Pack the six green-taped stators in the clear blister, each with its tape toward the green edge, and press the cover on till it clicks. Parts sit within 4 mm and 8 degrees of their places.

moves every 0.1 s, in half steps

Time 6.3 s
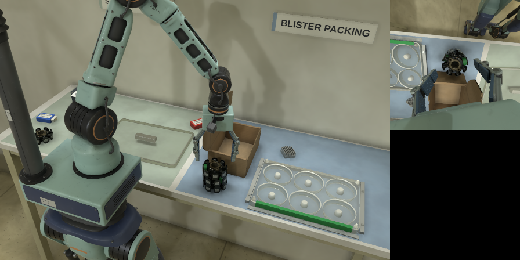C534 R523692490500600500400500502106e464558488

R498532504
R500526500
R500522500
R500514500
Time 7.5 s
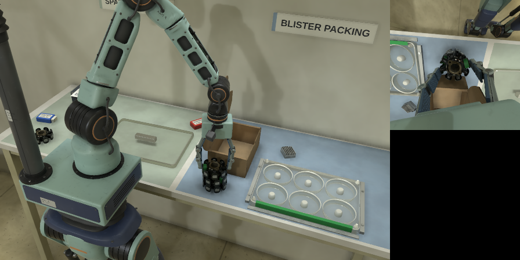C534 R523699491500600500400500503086e468561492

R500498500500500500490
R500488500500500500490
R500474500
R500460500
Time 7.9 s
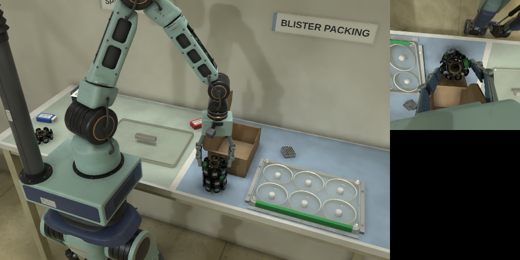C534 R523696491500600500400500503086e466560491

R502454500
R502458500
R500470500
R500484500
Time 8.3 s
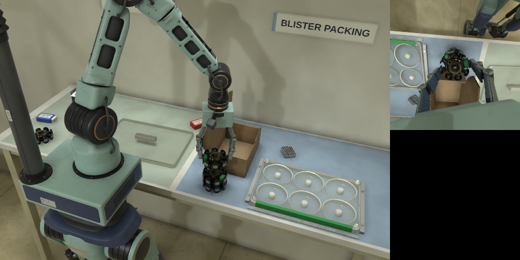C534 R523688491500600500400500503086e461556487

hold
R500498500
hold
R502498500
R516496500500498500500
R534492502500492500500
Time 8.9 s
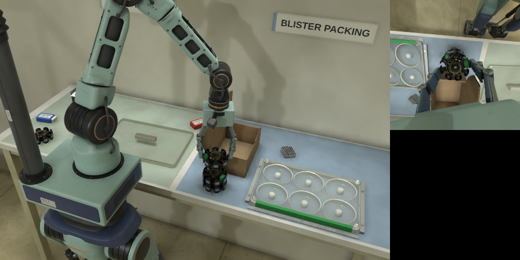C534 R524687491500600500400500503086e462556487

R556488502500478500500
R574488502500464500500
R584488506500450500500
R590490510500440498500
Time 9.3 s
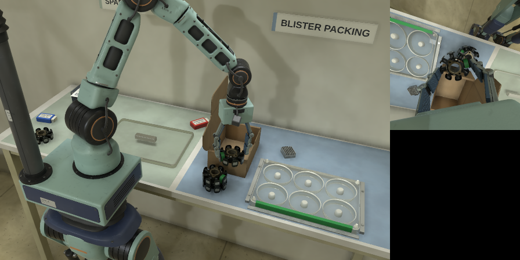C534 R539685492499600499403499477086e471561489

R588494512502438498500
R590498512502436500500e562538504
R590506514502436500500
R588516516500436498500
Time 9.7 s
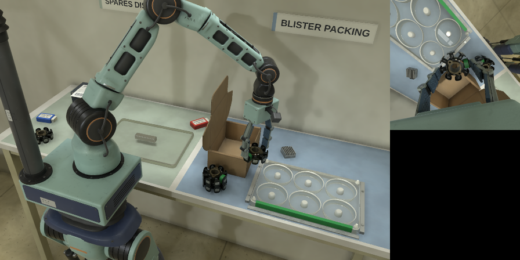C534 R559685495499600500425499434086e485570490

R586526516500436498500
R582538516502440498500
R570548514502458498500
R556550512502476498500
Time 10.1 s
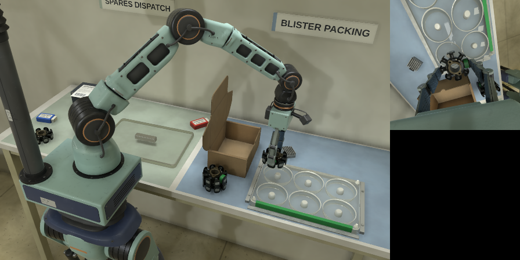C534 R576693498499600500458499409086e500583489

R536542508500490498500
R520530504
R506516502
R500502502502500498500
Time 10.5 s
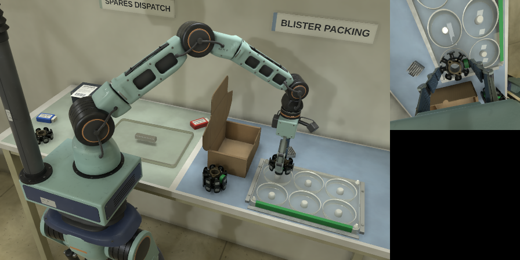C534 R582701499500600499462499407086e505590489

R498498500
hold
R500500500
R498510504
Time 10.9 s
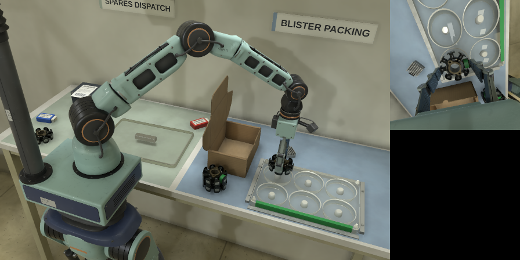C534 R582701499500600500463500407086e505590489

R496522506
R496532504
R496532502500498500500e506518512
R498528500e506516510
